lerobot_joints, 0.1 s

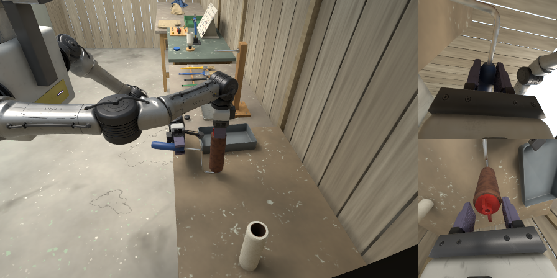R joints 89 1 -85 43 86 -92 -140, 677 -7 238, 1 2 -100, -4 100 2, 54. L joints 32 27 -48 93 122 -33 10, 529 5 127, 24 -97 0, -1 0 100, 28. Torso joints 381. Base. Camera 652 -710 753, -1 78 -62, 100 5 4
{"right_j1.pos": 89.1, "right_j2.pos": 0.5, "right_j3.pos": -84.7, "right_j4.pos": 43.2, "right_j5.pos": 86.2, "right_j6.pos": -91.9, "right_j7.pos": -140.0, "right_grip.pos": 58, "left_j1.pos": 31.7, "left_j2.pos": 27.1, "left_j3.pos": -48.3, "left_j4.pos": 93.0, "left_j5.pos": 122.3, "left_j6.pos": -32.9, "left_j7.pos": 9.9, "left_grip.pos": 29, "t1.pos": 381.3, "forward.pos": 0.0, "left.pos": 0.0, "turn_left.pos": 0.0}

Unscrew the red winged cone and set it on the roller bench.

{"right_j1.pos": 88.5, "right_j2.pos": 0.5, "right_j3.pos": -83.1, "right_j4.pos": 43.3, "right_j5.pos": 84.5, "right_j6.pos": -92.5, "right_j7.pos": -111.0, "right_grip.pos": 58, "left_j1.pos": 31.8, "left_j2.pos": 27.2, "left_j3.pos": -48.5, "left_j4.pos": 93.0, "left_j5.pos": 122.3, "left_j6.pos": -32.8, "left_j7.pos": 10.4, "left_grip.pos": 1, "t1.pos": 381.4, "forward.pos": 0.0, "left.pos": 0.1, "turn_left.pos": 0.0}
